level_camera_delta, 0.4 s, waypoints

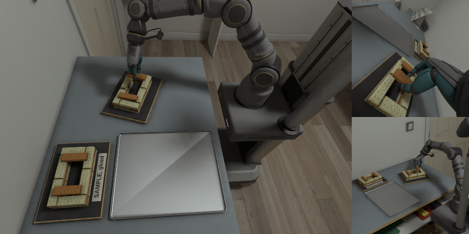R -118 529 537, 0 100 -3, -27 -3 -96, 11, tips 13 22 105, 13 54 105, 6 37 54. Base. Camera 631, 5 83 55, 100 -6 0

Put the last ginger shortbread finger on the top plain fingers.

R495517522500498500489t501510498i500491498m500500500
